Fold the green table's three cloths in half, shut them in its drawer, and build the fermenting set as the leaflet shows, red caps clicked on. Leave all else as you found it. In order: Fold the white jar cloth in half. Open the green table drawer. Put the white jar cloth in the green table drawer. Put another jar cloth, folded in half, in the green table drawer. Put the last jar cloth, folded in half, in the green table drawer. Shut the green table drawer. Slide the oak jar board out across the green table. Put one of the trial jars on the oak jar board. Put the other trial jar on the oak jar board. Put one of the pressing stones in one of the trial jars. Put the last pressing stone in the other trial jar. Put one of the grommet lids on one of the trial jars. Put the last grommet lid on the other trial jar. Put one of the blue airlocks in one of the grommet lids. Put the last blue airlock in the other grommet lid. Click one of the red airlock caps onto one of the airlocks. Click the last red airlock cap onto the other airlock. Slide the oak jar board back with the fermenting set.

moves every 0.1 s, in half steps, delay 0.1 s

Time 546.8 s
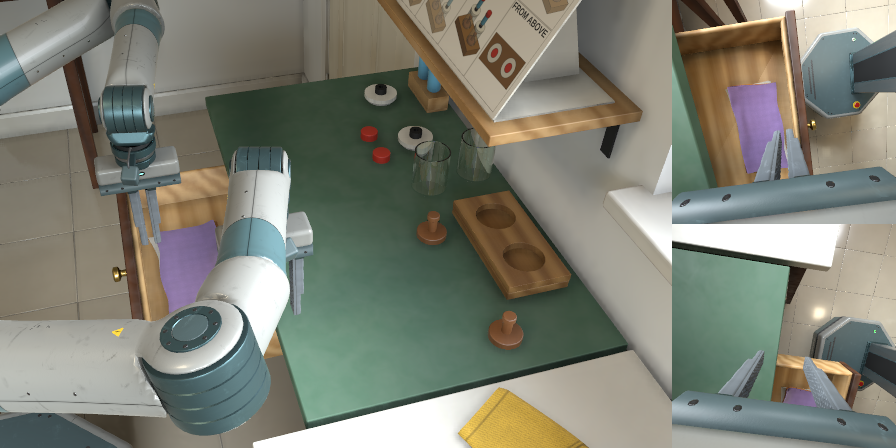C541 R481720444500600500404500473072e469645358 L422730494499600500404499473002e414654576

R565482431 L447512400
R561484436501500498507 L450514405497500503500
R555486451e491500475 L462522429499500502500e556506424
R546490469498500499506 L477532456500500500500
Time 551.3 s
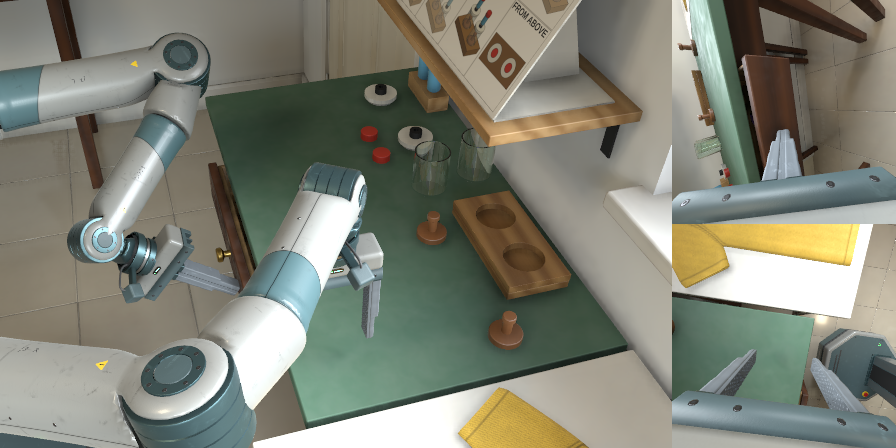C541 R501716430500600500404500473100e468646352 L462748488578559521443581484000e436671544

L542502512508500473500
L540502511507500475500
L540502511506500477500
L539502511506500477500
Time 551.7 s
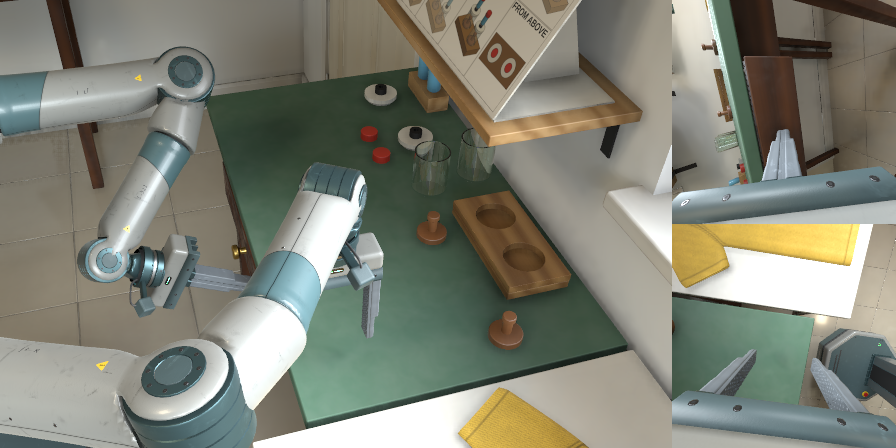C541 R501716430500600500404500473100e468646352 L469748490587544524458590488000e437675541

L537502510505500481500
L531500509505500483500
L529500508504500485500
L525500507504500487500e498520501
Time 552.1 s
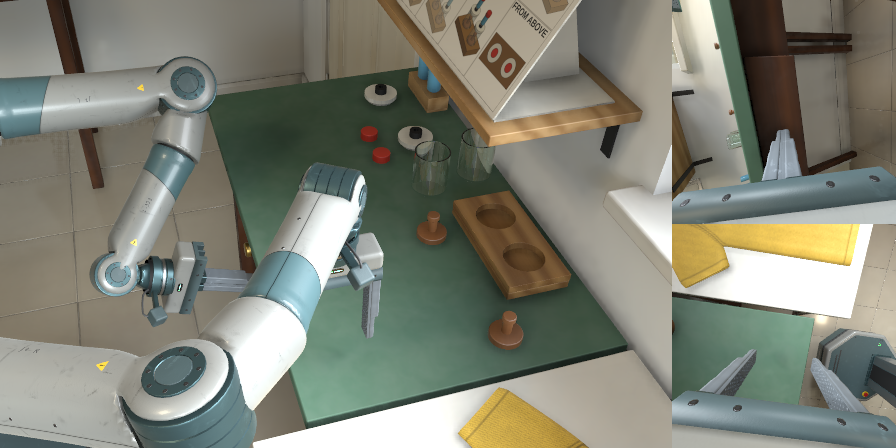C541 R501716430500600500404500473100e468647352 L475749492592531525470595492000e438679538

L519500507e496514507
Le496508507
hold
hold
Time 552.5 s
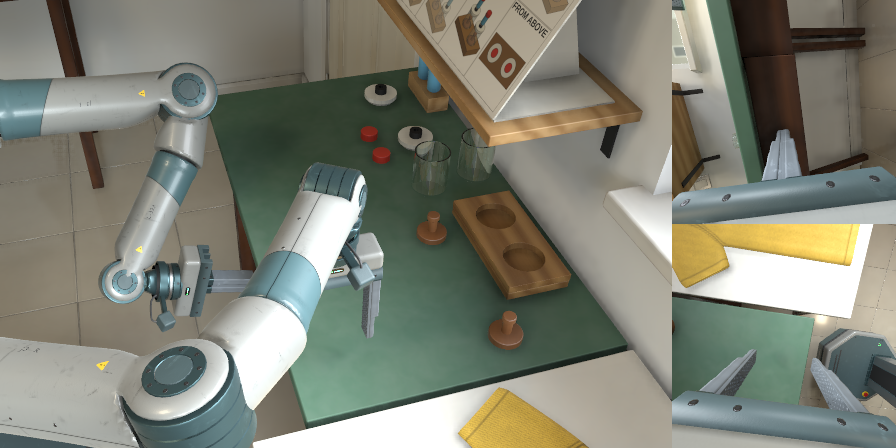C541 R501716429500600500404500473100e468646352 L478749492593526526475597493000e438681539

hold
L508500502e495504509
L513500504e493506519
hold
L507500504
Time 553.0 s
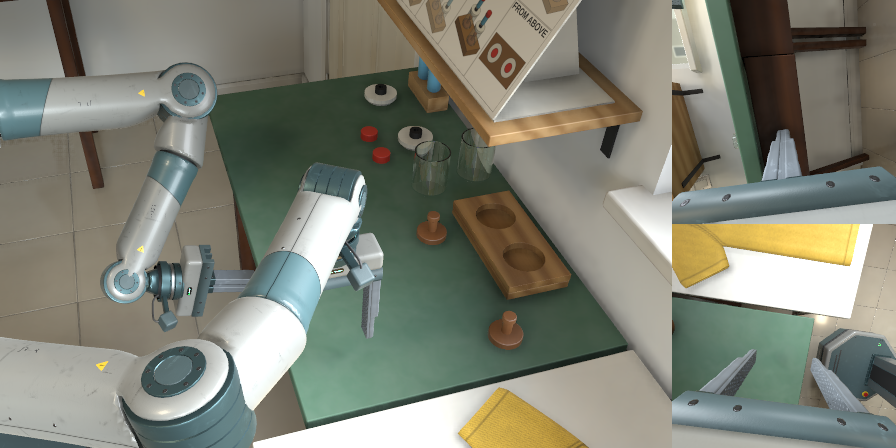C541 R501716429500600500404500473100e468646352 L479749493593526526475597493000e437681540

hold
hold
hold
L504500501e496506507
L508500502e494508515
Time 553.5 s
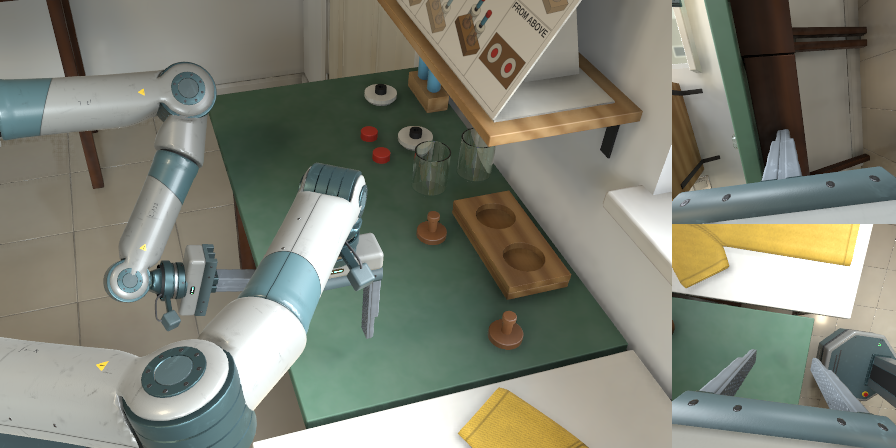C541 R501716429500600500404500473100e468646352 L480749493593526526475597493000e437682541

Le494508515
hold
hold
hold
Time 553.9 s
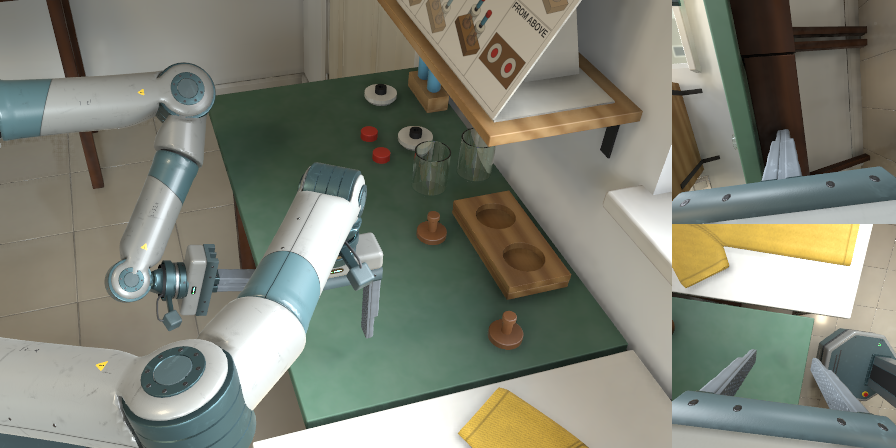C541 R501716430500600500404500473100e468647352 L480749493593526526475597493000e436683542

L507500504e494504513
L511500505e491510516
hold
hold
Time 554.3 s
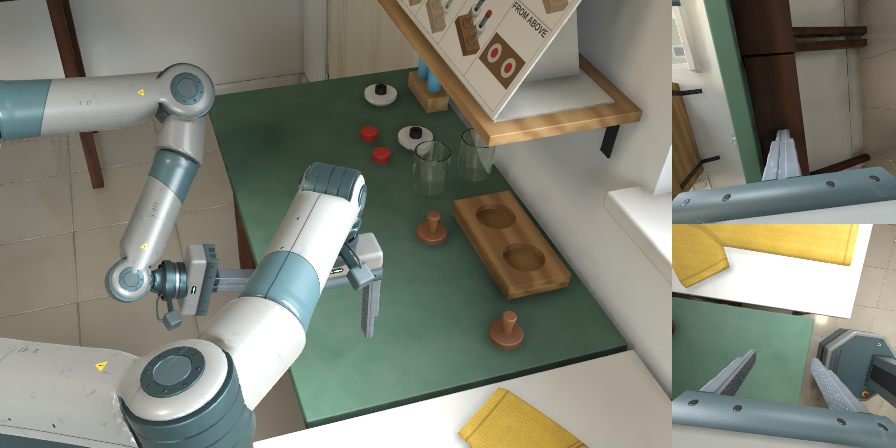C541 R501715429500600500404500473100e468647352 L480749493593526526475597493000e435684544

hold
hold
L488496499496500507500
L465492492496500515500
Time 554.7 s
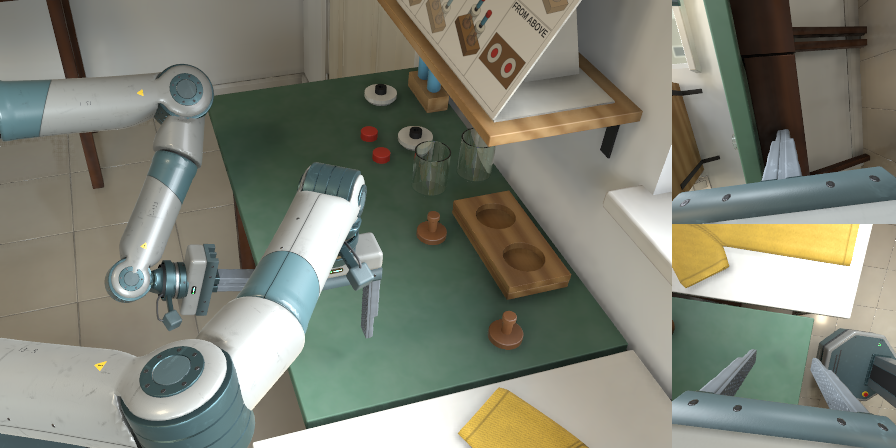C541 R501716429500600500404500473100e468647352 L480749493593526526474596493000e435685544

L442490486494500523500
L424486481493500525500e498490506
L420486480492500527500e499490504
R498496501501498498496 L424484481491500526510
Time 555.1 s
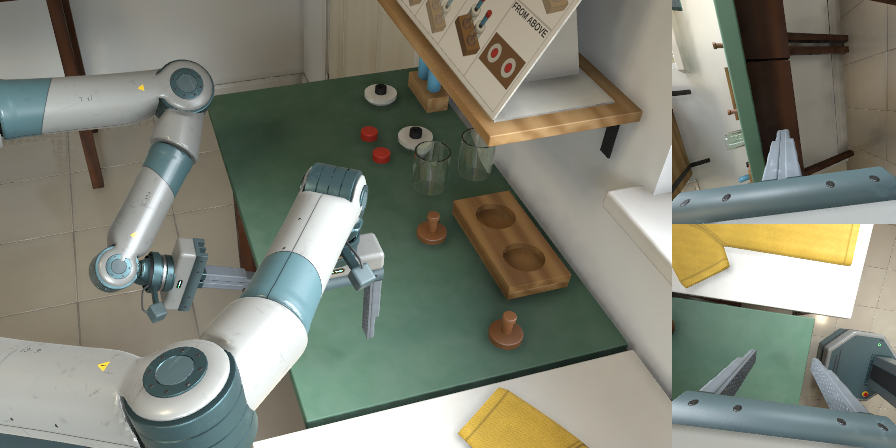C541 R501716429500600500404500473100e468646352 L471747490589539524462592490000e435683545

R501496504500488494500 L446476487485494523507
R504494509501474490496 L466466495479490517500
R504494514499464487500 L484456500473484513506
R506492514500458485496 L491452504472482513511e487462532
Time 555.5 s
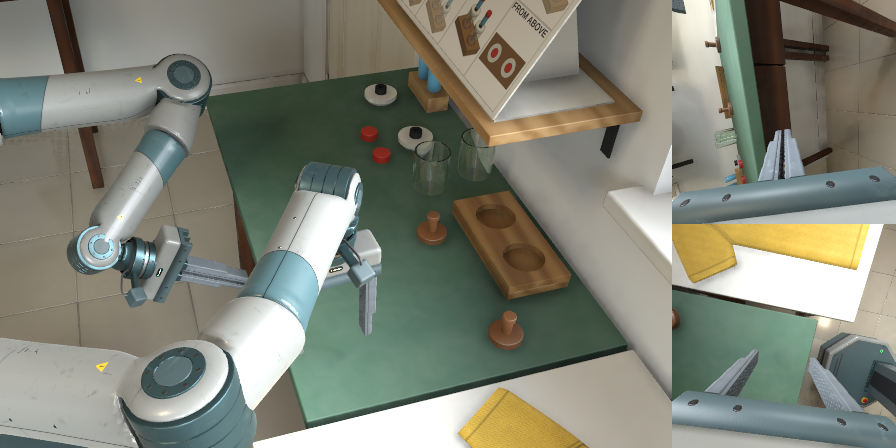C541 R502715430503600500406503466092e467646352 L464744489583550524453586481004e434682547

R508494517498456485500 L493452502470482512500e490440528
R508492517498456485496e503502505 L493450502470482512504e492422523
R506492516498456485500e499496502 L493452502470482512500e490416522
R506492516500456485496e498496499 L493450502470482512505e485416523
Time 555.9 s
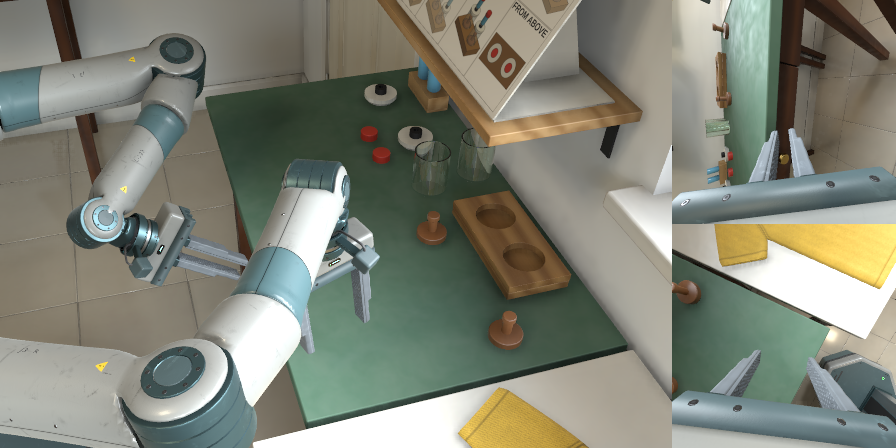C541 R504714433512599501419511442084e467646352 L463735489576561522450577460019e432671552

R506492516500456485500 L493452502472480513500e481434530
R508492517500458484497 L493452502470480512506e475452537
R511492520495460482500 L503458513469478506500
R514492523492462477500 L511464526469474500507
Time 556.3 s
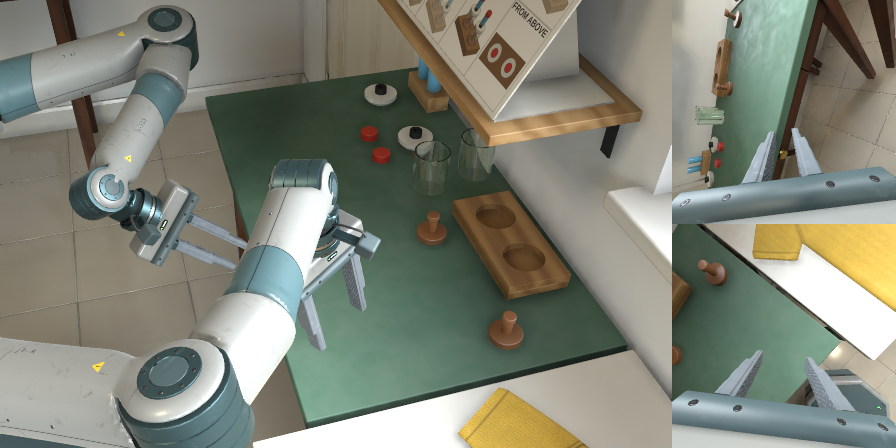C541 R505714435520598505437517424077e467646351 L462728490570569520451566443030e429662557

R516492525488464476500 L518470534468470495500
R518494526488466476495 L521472537469468493506
R520494526489466474500 L523474538469468491500
R520494526489466474497 L522474539469468491506
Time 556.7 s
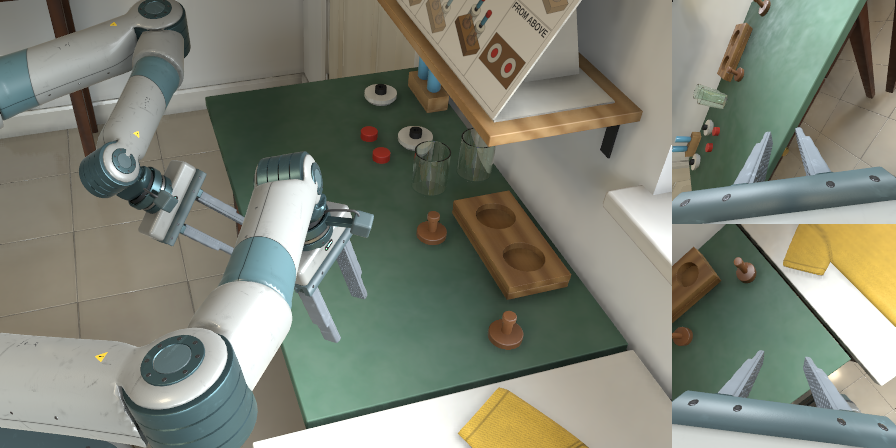C541 R508713439530595504453518414072e468645353 L465724494569570519462557427043e425662564

R520492526489466474500 L523474538469468491500
R520492526489466474500 L522474539469468491506
R520492526487466473500 L522474539469468491500
R520492526487466473494 L523474538469468491506
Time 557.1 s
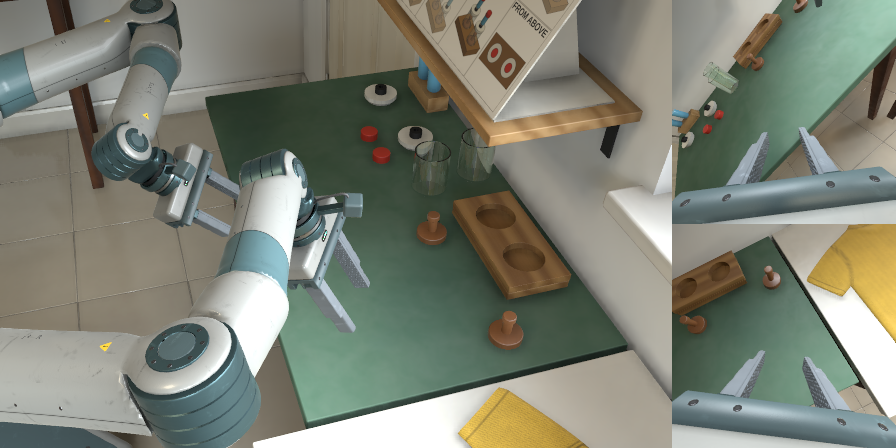C541 R511712443543590505473518406069e468644356 L469720500568570519479544413055e420665571

R517492528487466473500 L523474538469468491500e468510539
R517492528488466476500 L523474538469470491507e467506536
R517492528488466476500 L523474538469470491500
R517492528489466474495 L522474539469468491506
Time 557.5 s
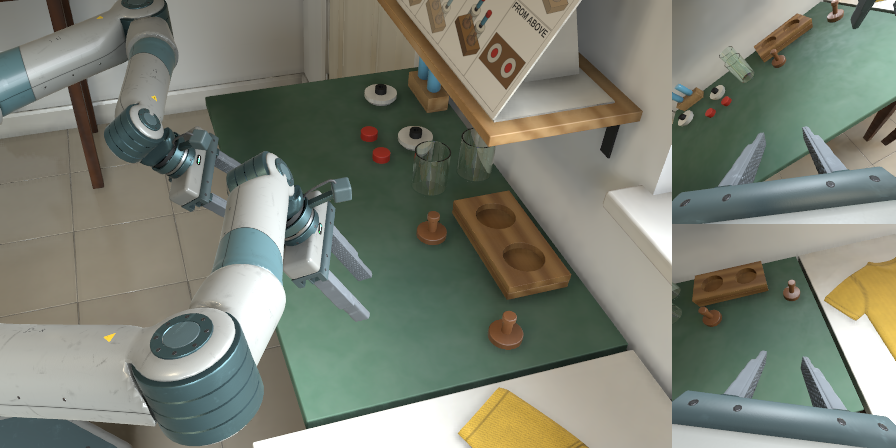C541 R515711448555583508496513401063e469643359 L474716507568571519499527404068e414666578

R517492530489466474500 L521474537469468491500
R519492528489466474500e502498507 L523474538469468491506
R517492530489466474500 L523474538469468491500
R515492527488468476500 L521474537472470490500
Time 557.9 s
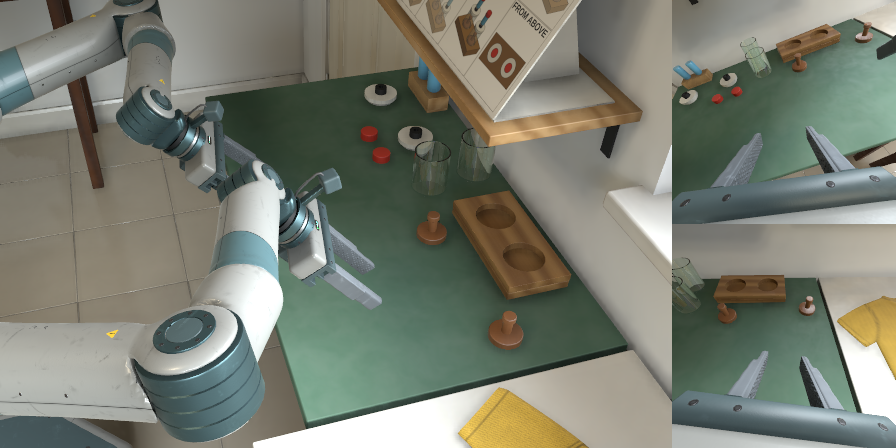C541 R518710452563576514514506401058e469643359 L477712513568571519515512402080e410668581

R511494522490476483500 L513482527479478492500
R505496512494486490497 L506488514
R501496504499494496497 L503494505494494498500
R498498499501498498500
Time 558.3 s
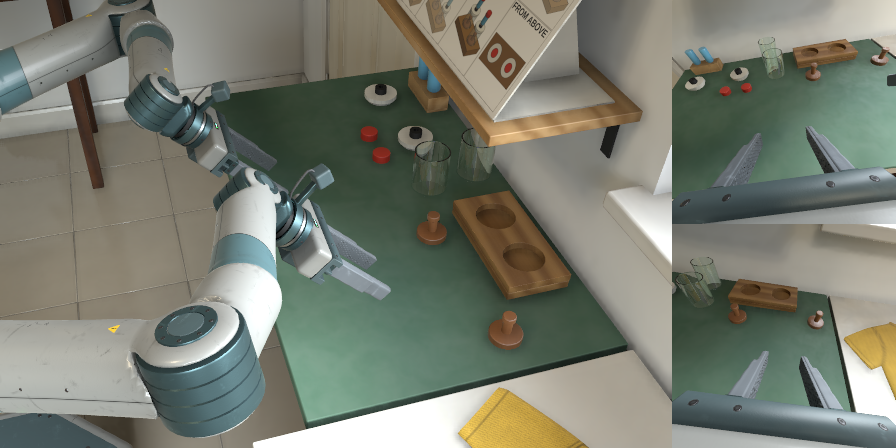C541 R520710455568571518526500404055e469643360 L479710517568571519526500404080e407669584

hold
R498498499
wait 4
R499498498 L499498498
hold
hold
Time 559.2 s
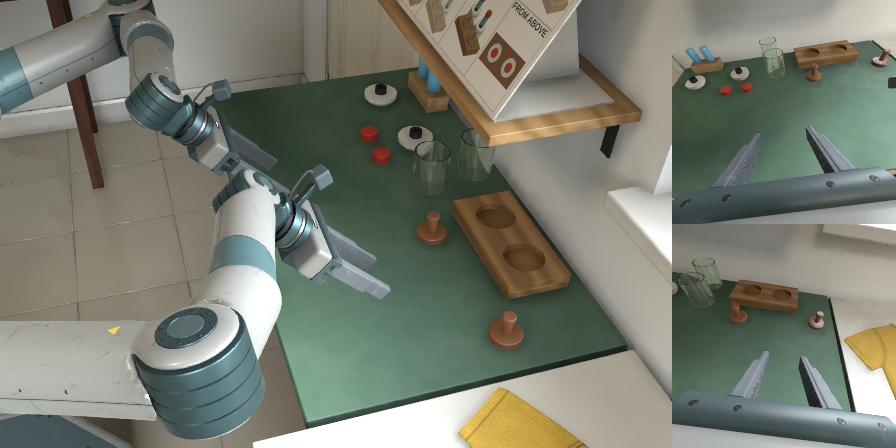C541 R520710455568571519527500404055e469643360 L480710517568571519527500404080e407669584

hold
hold
B503501500
B511505499
B522510498
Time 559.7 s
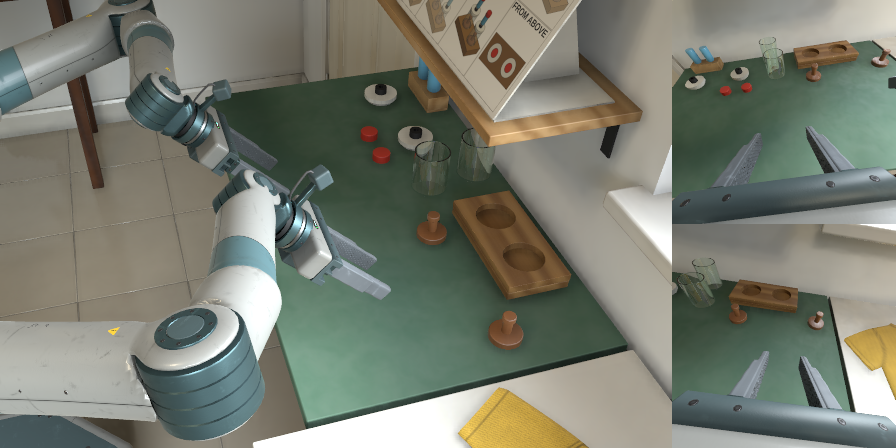C541 R520709455568571519527500404055e470643360 L480710517568571519527500404080e408669584

B533515498
R503502505 L501502504 B541520498
B547522498
L496496501 B549523498
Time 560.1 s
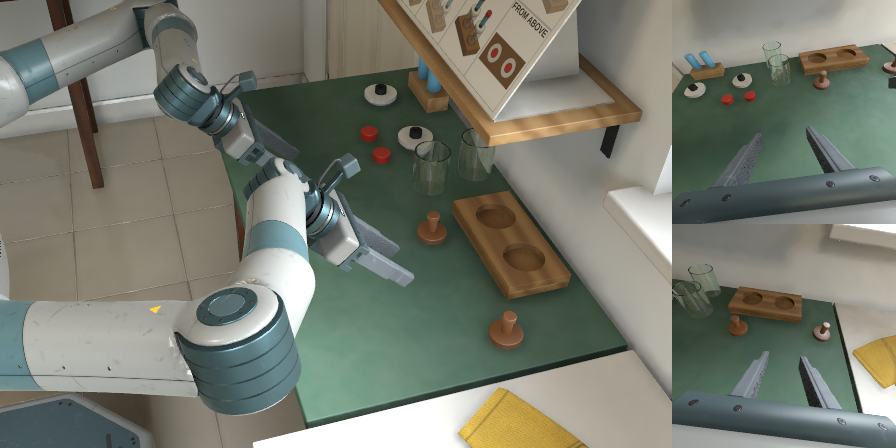C541 R534710465568571518526500403055e485643372 L494710527568571518526500403080e424669597

B549522498
B545521497
B539518498
B530514499
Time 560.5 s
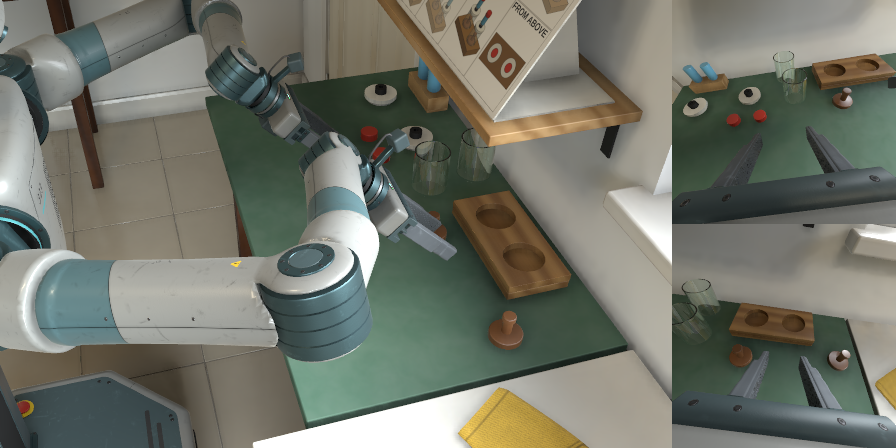C541 R551710479568571518525500403055e501643386 L512710541568571518525500403080e442669611

B519509499
hold
hold
hold
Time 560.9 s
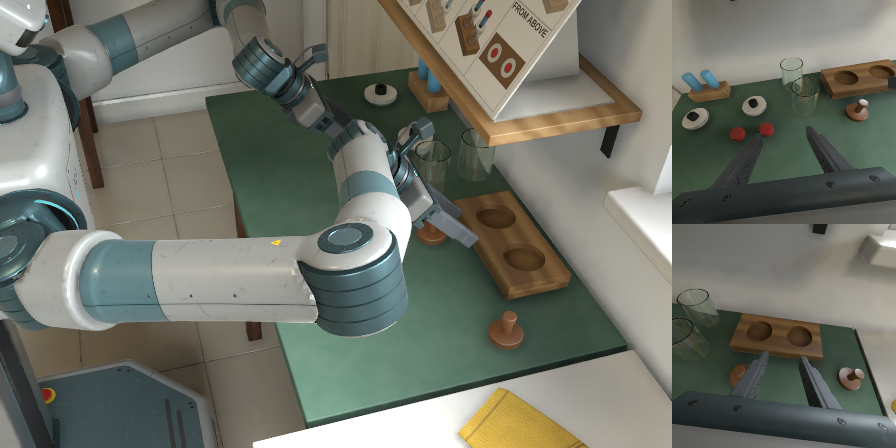C541 R557710484568571517525500403055e505643389 L518710546568571517525500403080e447669614

hold
hold
hold
hold
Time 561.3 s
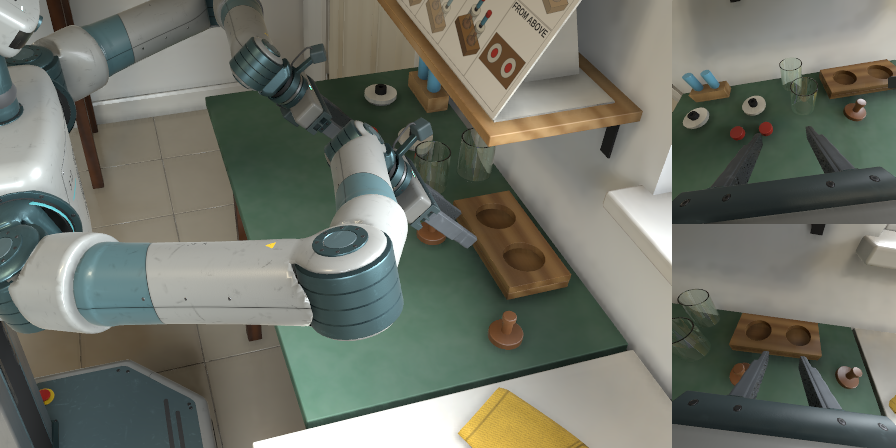C541 R557710483568571518525500403055e504643389 L517710545568571518525500403080e446669614

hold
hold
hold
R520506509501500498503
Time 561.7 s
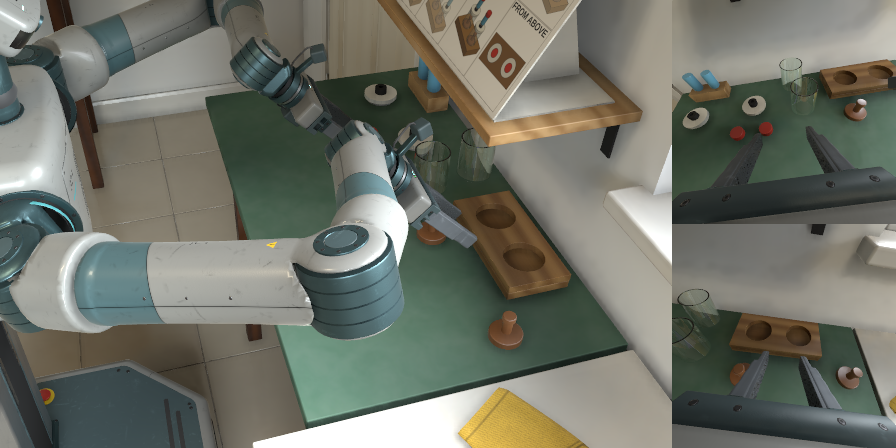C541 R557710483568571518525500403055e505643389 L517710545568571518525500403080e446669614

R541512519502500494500
R557518527502498492500
R565518529502498492500
R567518530502498492500
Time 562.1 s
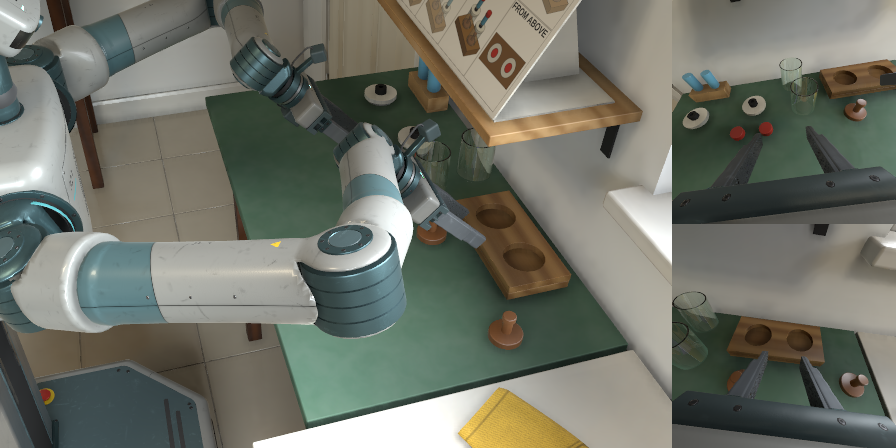C541 R562711486570569518525500403058e506645391 L517710546568571518525500403080e446669614

R567518530502498492500
R566518532503498490500
R565520529502498492503
R554520524
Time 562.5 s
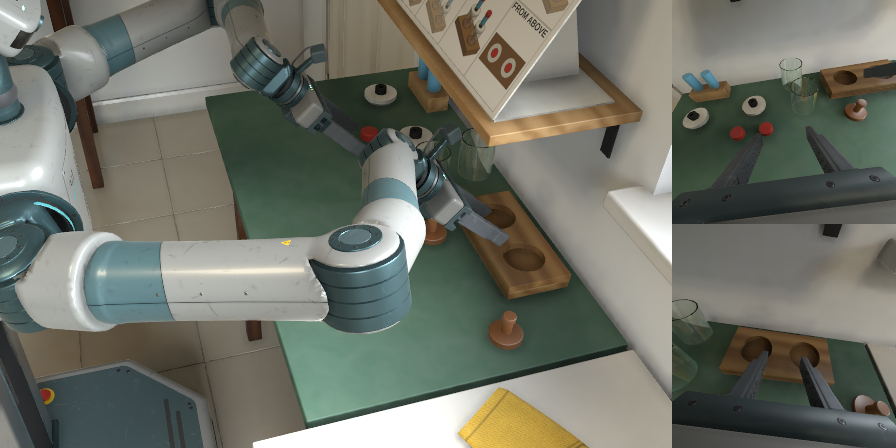C541 R573715491572567519526500403058e508650396 L517710546568571518525500403080e446669614

R539522516501500496500
R528520511
R521522508
R515522504
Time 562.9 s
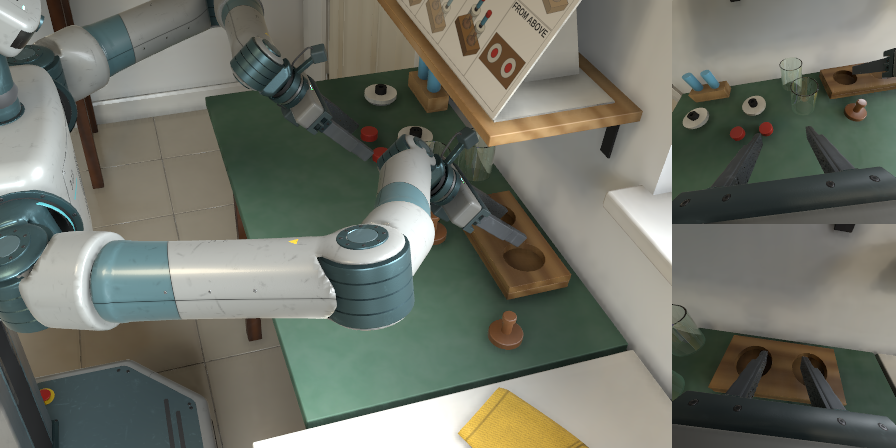C541 R580718494574565520526500404061e510654401 L517710546568571518525500403080e446669614

R508520502
R502520501
R498518499
R498514499
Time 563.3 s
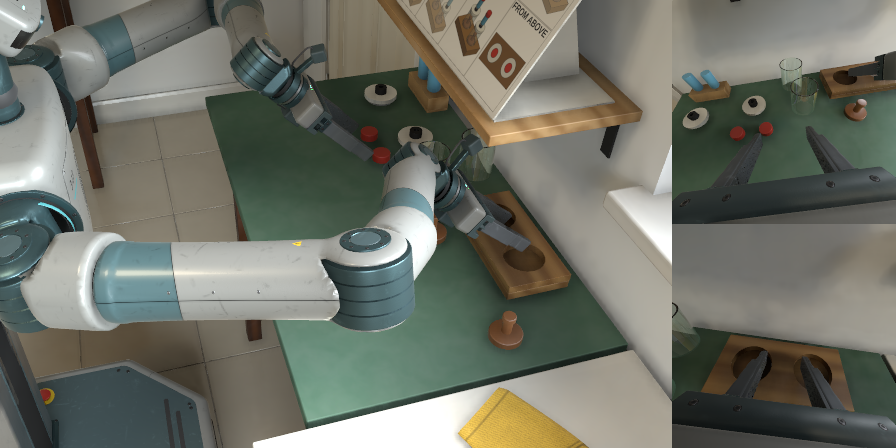C541 R583722495574564520526500404061e510656402 L517710546568571518525500403080e446669614

hold
hold
hold
hold
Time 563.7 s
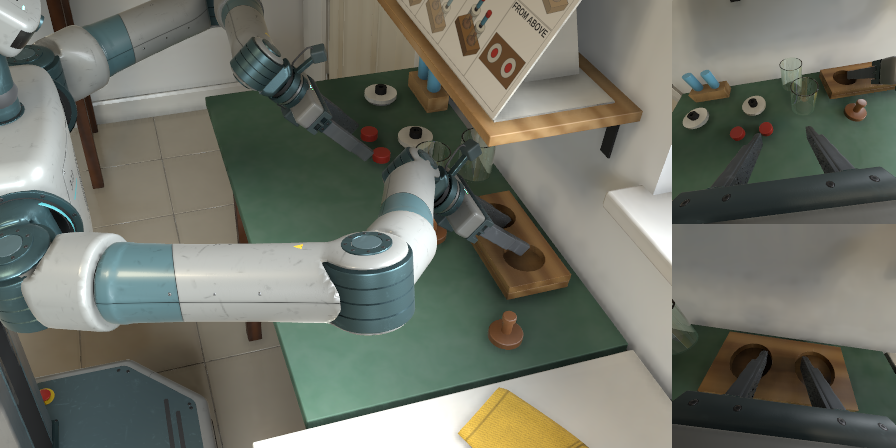C541 R583724495574564520526500404061e511658402 L517710546568571518525500403080e446669614

R498498499500500500460
R498498499500500500460
R498498499500500500460
R499498498500500500490
R499498498500500500490
R499498498500500500490
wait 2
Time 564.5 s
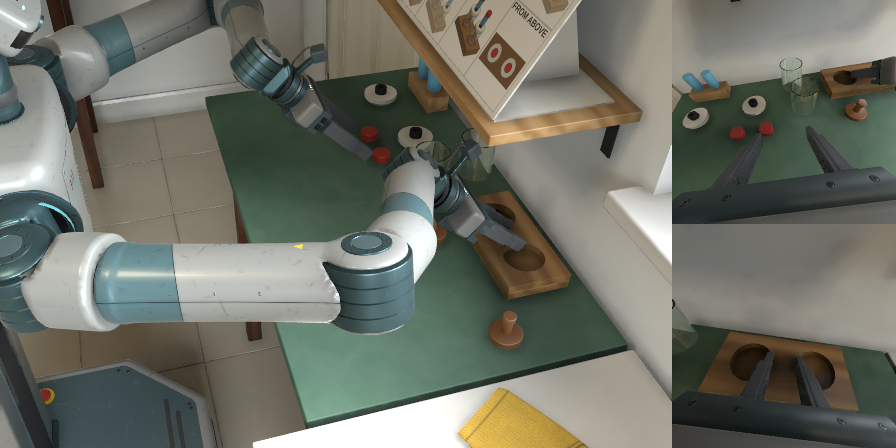C541 R582724495574564520526500404038e511658402 L517710546568571518525500403080e446669614

hold
hold
R499494498
R499492498
R499488498
R498486499
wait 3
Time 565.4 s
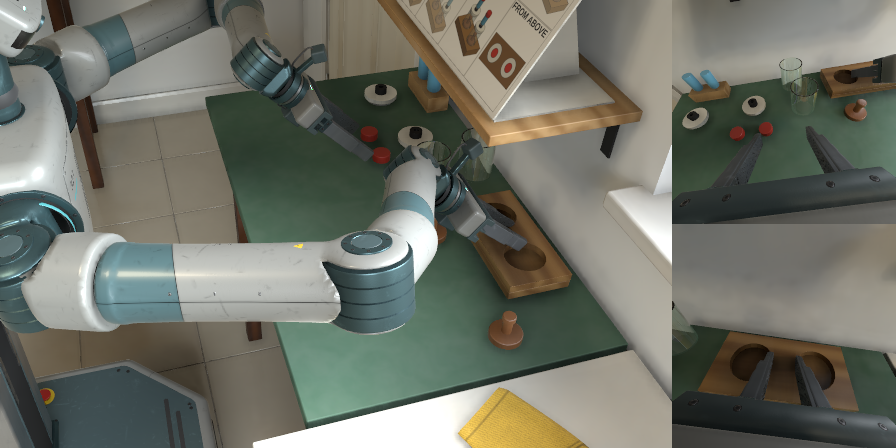C541 R583723495574565520526500404038e511657402 L517710545568571518525500403080e446669614

hold
hold
R494486498
R490478497e498488499
R488470497e497482497
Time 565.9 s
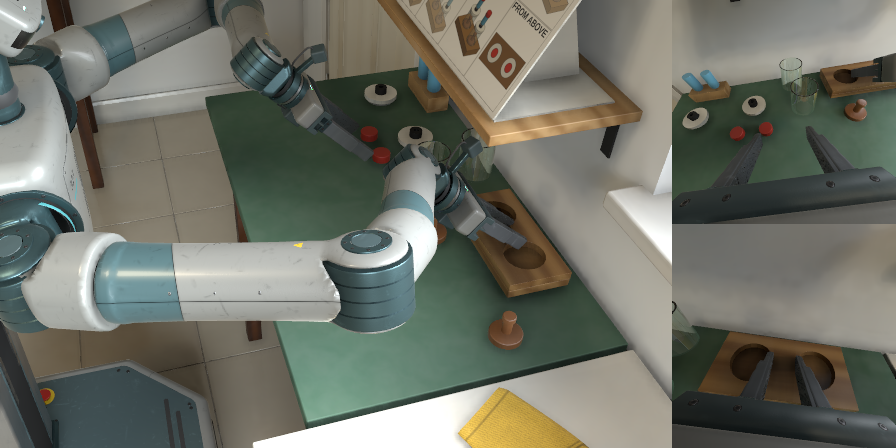C541 R582722495574565520526500404038e511657402 L517710546568571518525500403080e446669614

R487466495e497482497
R487466495e497482497
R486468496e497484497
R488468497e497484497
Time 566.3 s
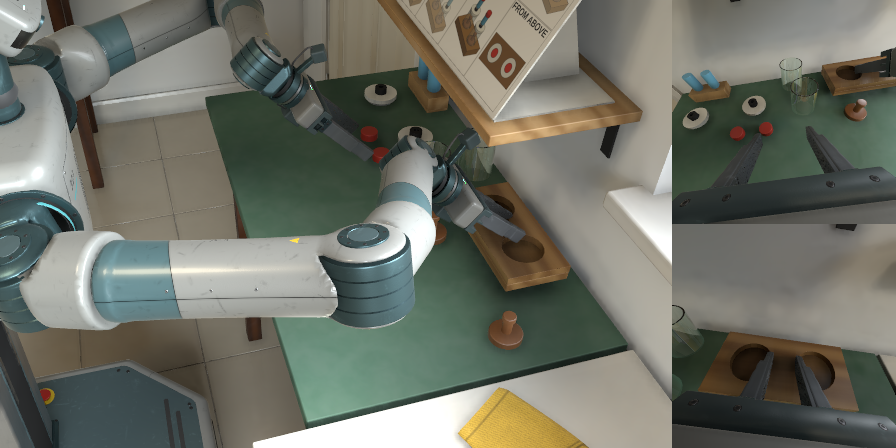C541 R581718494574565520526500404038e510653401 L517710546568571518525500403080e446669614

R486470496e497486497
R483468495501500498500e496484493
R475468493
R471468492
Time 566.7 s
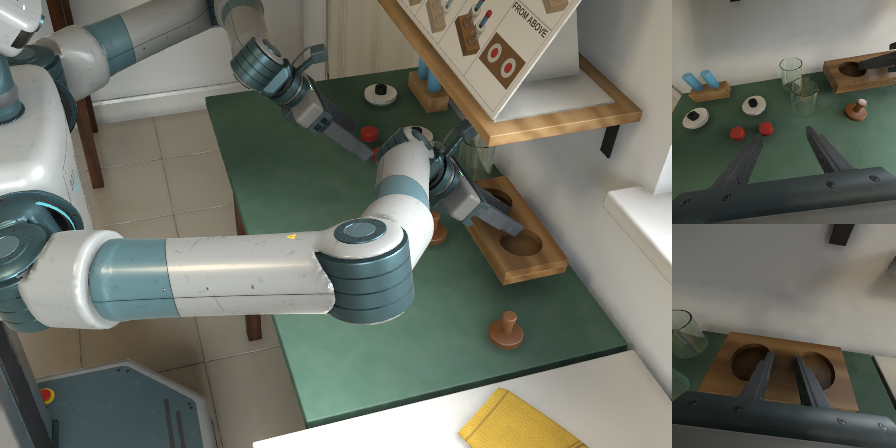C541 R579714494574564520526500404038e509651400 L517710546568571518525500403080e446669614

R467470491
R467470491
R465470491
R455476488
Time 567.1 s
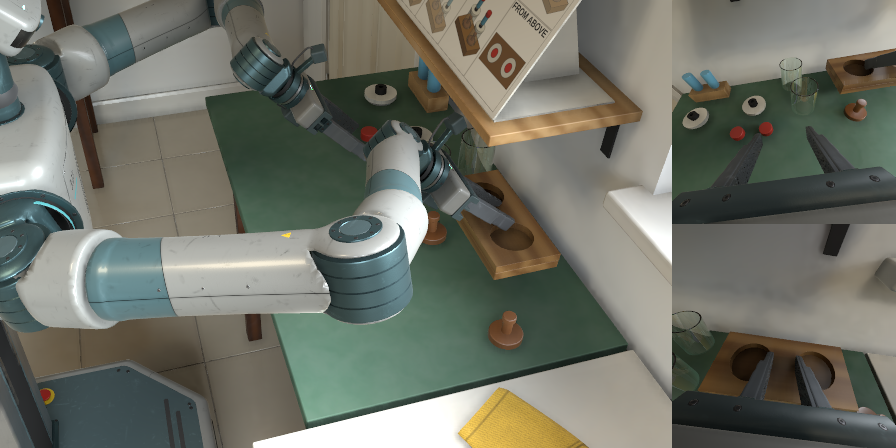C541 R573709493574564520526500404038e508647397 L517710546568571518525500403080e446669614

R442484483
R432492482
R428494481
R426496481
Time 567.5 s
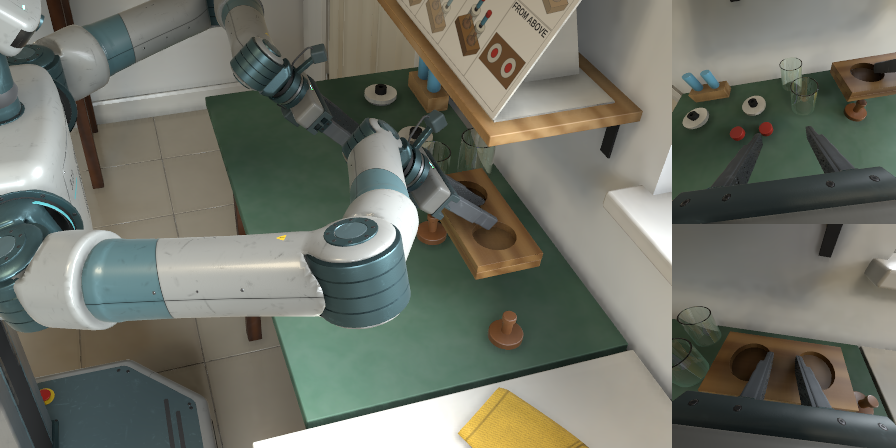C541 R564708490574564520526500404038e507645394 L517710545568571518525500403080e446669614

R427496479
R425498478e492490483
R425498480
R425496480
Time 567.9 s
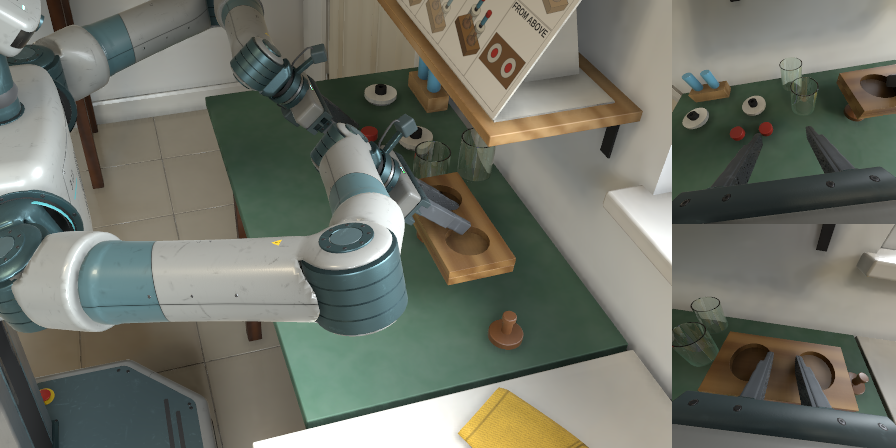C541 R552708487574564520527500404038e505644391 L517710545568571518525500403080e446669614

R427496479
R426496481
R428498481
R438502484
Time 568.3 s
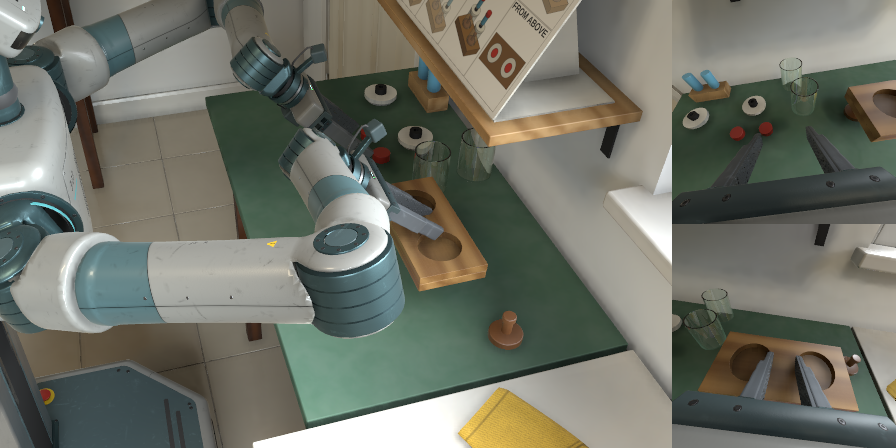C541 R541708484574564520526500404038e504643389 L517710545568571518525500403080e446669614

R450508487
R457514489
R461516490
R463516490
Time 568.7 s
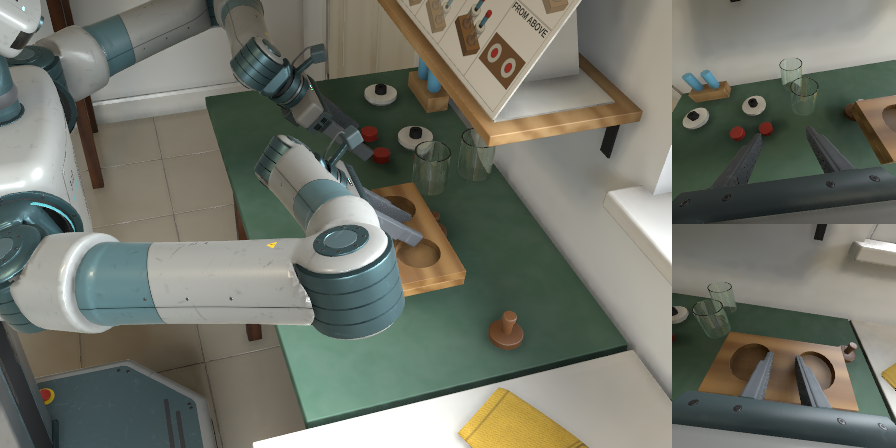C541 R534710482574564520526500404038e505644389 L517710546568571518525500403080e446669614

R465516491
R471518492e505510505
R477522494e507512506
R483524495e507516506
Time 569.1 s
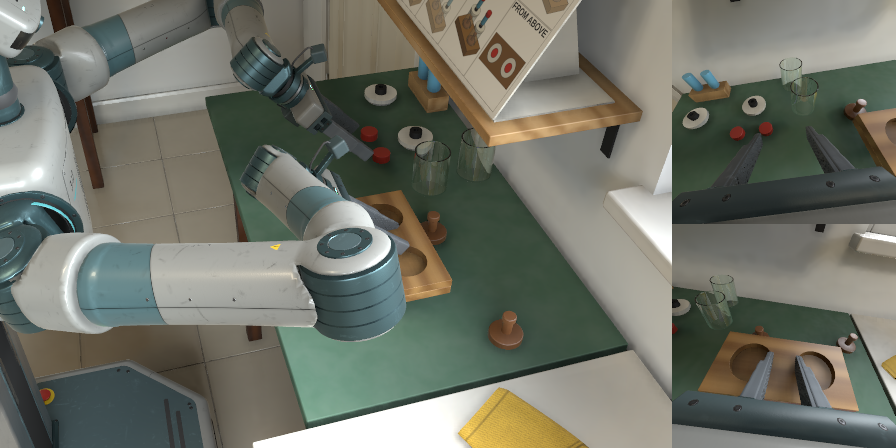C541 R529713480574564520526500404038e505645390 L517710545568571518525500403080e446669614

R485526496e507518504
R485528496
R486526496
R488522497
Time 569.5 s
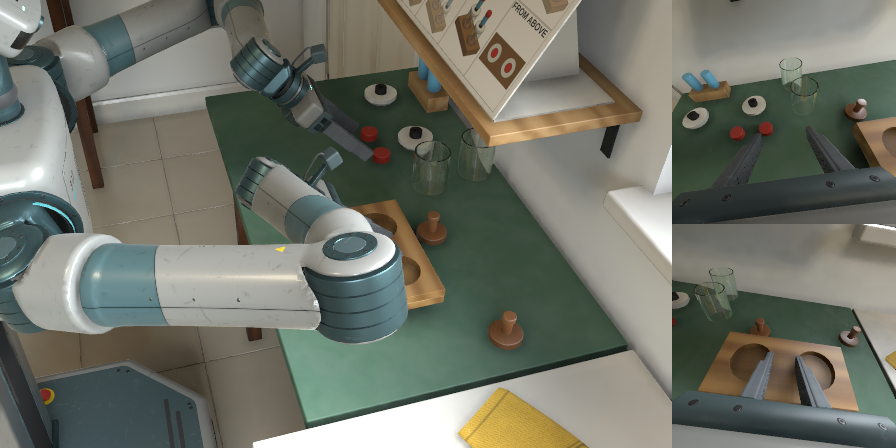C541 R527718480574564520526500404038e507649391 L517710545568571518525500403080e446669614

R492516498
R494512498
R496510499
R498510499
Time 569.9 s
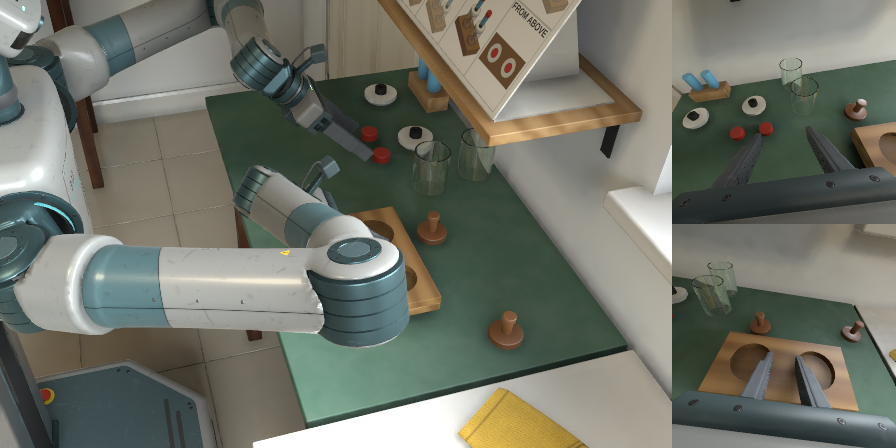C541 R527721480574564520526500404038e507651392 L517710545568571518525500403080e446669614

R498510499
hold
hold
hold
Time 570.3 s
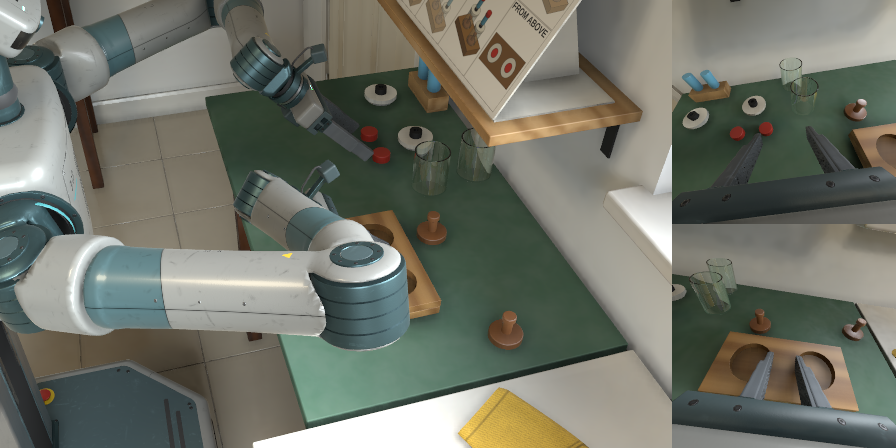C541 R527723480574564520526500404038e508652392 L517710545568571518525500403080e446669614

hold
R498498499
R498500499
R498502499
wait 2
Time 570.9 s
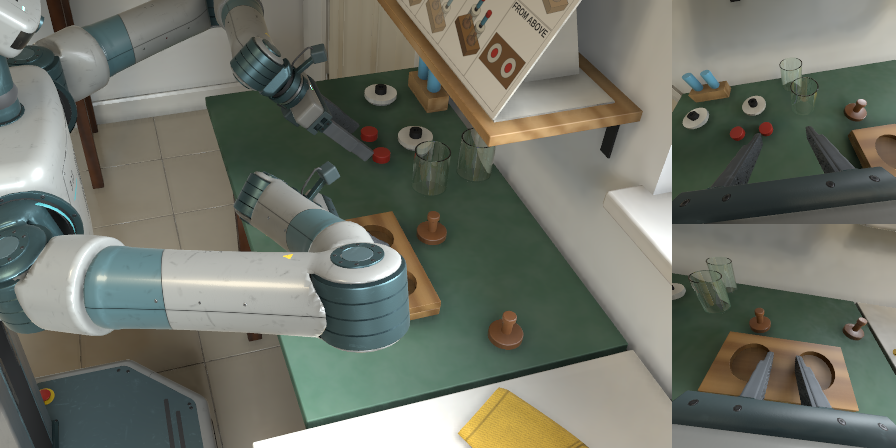C541 R527724480574564520526500404038e508653392 L517710546568571518525500403080e446669614

hold
R496496499
R496498499
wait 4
R498500499500500500520
hold
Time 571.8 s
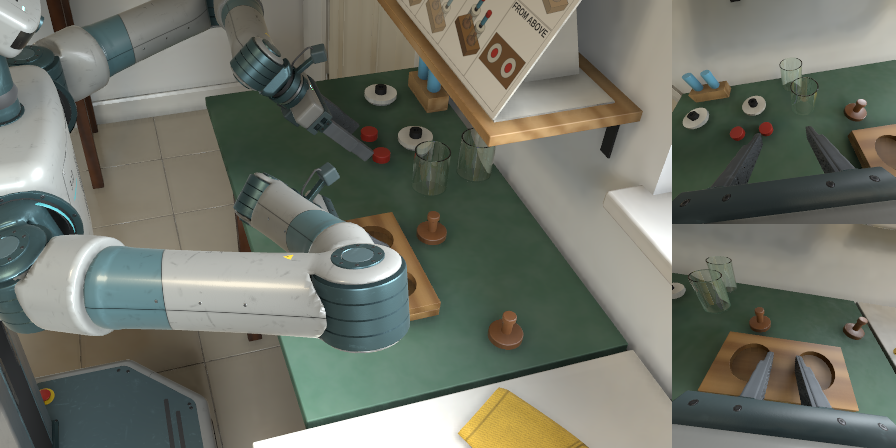C541 R527724480574564520526500404039e508653392 L517710546568571518525500403080e446669614

hold
hold
R498494499
R498484499499500504500
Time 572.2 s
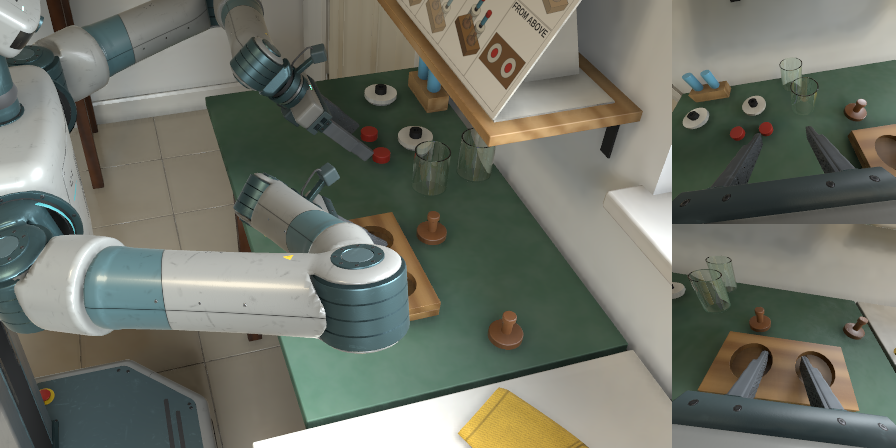C541 R527724480574564520526500404058e508653392 L517710546568571518525500403080e446669614

R498474499498500506500
R500468500498500508500
R498466499498500508500
R498464499498500508500
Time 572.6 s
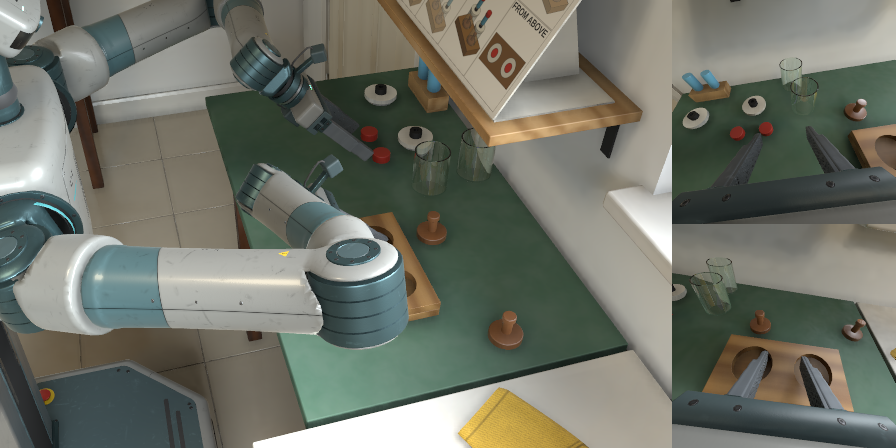C541 R527721480572567519526500404058e507650391 L517710546568571518525500403080e446669614

R498470499498500506500
R498480499499500504500
hold
hold
